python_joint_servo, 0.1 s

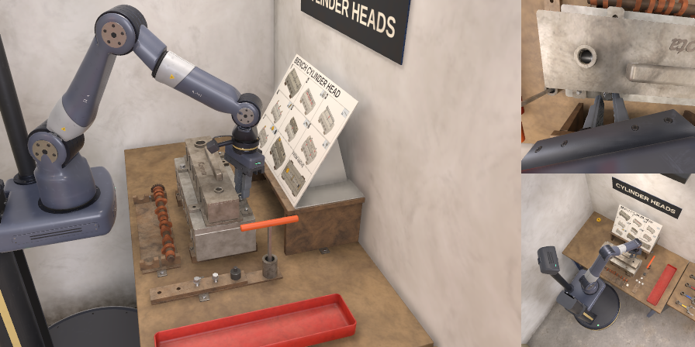R joints 23 42 76 -2 66 137, 507 -193 135, -9 0 -100, -36 93 4, 18. Torso joints 545. Base. Camera 261 -1239 793, 24 84 -49, 96 -28 -1
arm.servo_j([0.394, 0.740, 1.326, -0.035, 1.160, 2.391])
arm.gripper.move(0.018)
torso.move(0.545)
base.move(0.000, 0.000, 0.000)

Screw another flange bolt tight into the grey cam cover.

arm.servo_j([0.393, 0.740, 1.316, -0.035, 1.171, 1.910])
